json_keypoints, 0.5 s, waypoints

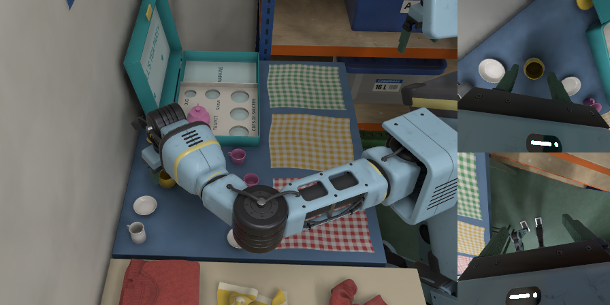R 478 -140 166, 0 0 -100, 0 -100 0, 110. L 433 661 47, 17 4 -98, 29 -96 1, 60. Base. Camera -296 833 948, 60 -28 -75, -43 -90 0
{"right": {"points": [478.2, -139.9, 285.9, 478.3, -74.9, 165.9, 478.3, -204.9, 165.9]}, "left": {"points": [412.1, 655.3, 165.1, 444.4, 622.3, 47.4, 420.9, 698.7, 46.7]}, "base": [0.0, 0.0, 0.000]}

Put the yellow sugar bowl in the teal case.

{"right": {"points": [478.3, -139.9, 285.9, 478.4, -74.9, 165.8, 478.3, -204.9, 165.9]}, "left": {"points": [414.9, 657.6, 140.2, 447.4, 624.8, 22.5, 423.9, 701.2, 21.8]}}
